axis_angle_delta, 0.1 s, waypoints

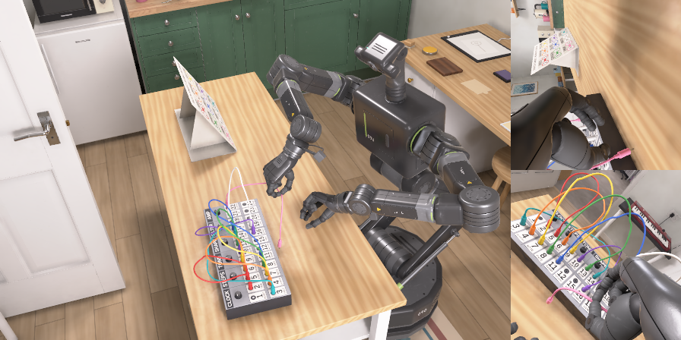R 553 72 196, -1 0 -100, 100 -1 -1, 0, tips 18 40 107, 19 52 108, 6 45 62, -10 43 56, -22 42 51. L 487 124 95, 71 -20 -68, 28 96 1, 24, tips 15 -27 125, 24 -66 125, 6 -66 126, -10 -40 66, -21 -39 60. Base. Camera 1112 1047 1213, -34 -70 -63, -87 49 -6

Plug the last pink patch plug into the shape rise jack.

right position: 0.0 -0.1 -0.2; rotation: -0.19 0.20 -0.96 0.2; gripper: 0.1; thumb: 0.2 2.1 -1.6; index: 0.5 -2.0 -1.6; middle: 0.0 -0.1 0.1; ring: 0.0 0.0 0.0; little: 0.1 -0.1 0.0
left position: 0.1 0.1 -0.1; rotation: 0.10 0.98 0.20 0.5; gripper: 2.5; thumb: 0.1 0.1 0.0; index: 0.0 0.0 0.0; middle: 0.0 0.0 0.0; ring: 0.0 0.0 0.0; little: 0.0 0.0 0.0
base: 0.0 0.0 0.0
